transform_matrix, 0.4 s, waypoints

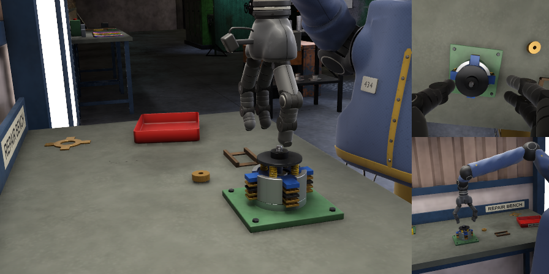R 705 254 143, 1 -1 -100, -19 -98 0, 87, tips 0 -56 177, 15 54 178, -15 54 178. Base. Camera 1171 903 347, -45 -85 -27, -88 47 -4
matrix: 0.981 -0.192 0.009 0.705 -0.192 -0.981 -0.006 0.254 0.010 0.004 -1.000 0.143; gripper: 0.087; thumb: 0.000 -0.056 0.177; index: 0.015 0.054 0.178; middle: -0.015 0.054 0.178
base: 0.000 0.000 0.000

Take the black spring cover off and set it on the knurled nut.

matrix: 0.968 -0.252 0.009 0.700 -0.252 -0.968 0.002 0.272 0.008 -0.004 -1.000 0.105; gripper: 0.088; index: 0.015 0.055 0.178; middle: -0.015 0.055 0.178
base: 0.000 0.000 -0.001
